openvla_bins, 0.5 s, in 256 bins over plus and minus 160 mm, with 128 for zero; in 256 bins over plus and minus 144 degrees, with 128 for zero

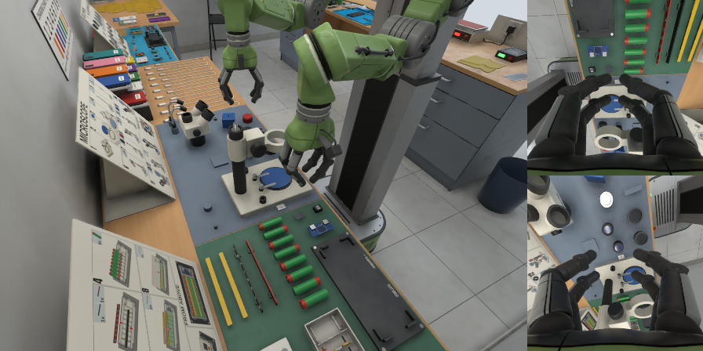R -64 -235 813, 0 72 69, 99 -11 11, 51, tips 18 -33 146, 18 33 147, -18 33 146, -18 -33 147. L 88 -3 599, 0 71 70, -93 26 -26, 10, tips 19 13 146, 18 -13 146, -18 -13 146, -18 13 147. Base. Camera 614, 0 -72 -70

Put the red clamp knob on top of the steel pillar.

128 100 219 128 109 110 104 128 128 128 128 128 128 128 128 128 128 128 128 128 128 128 128 128 128 19 128 128 128 128 128 128 128 128 128 128 128 128 128 128 128
